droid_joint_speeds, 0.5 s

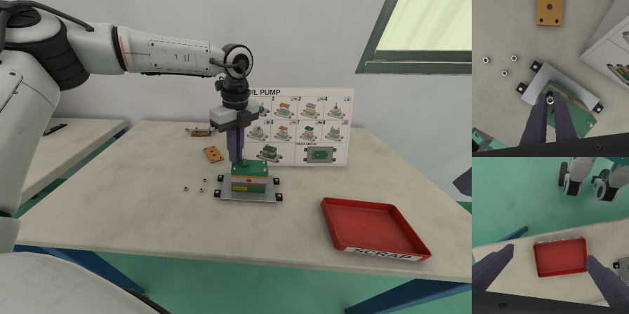R joints 145 47 -116 96 -52 103 -135, 400 -260 273, 0 1 -100, 0 100 1, 128. L joints 123 33 -118 88 -62 83 108, 502 190 122, 0 0 -100, 88 -47 0, 12. Torso joints 297. Base. Head 24 38. Camera 148 34 428, 72 32 -62, 40 -92 0

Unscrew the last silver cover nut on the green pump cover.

[0.00, 0.00, 0.00, 0.00, 0.00, 0.00, 0.00, 0.00, 0.09, -0.04, -0.13, 0.01, 0.09, -0.08, 1.26, 0.79, 0.000, 0.000, 0.000, 0.000, 0.00, 0.00]
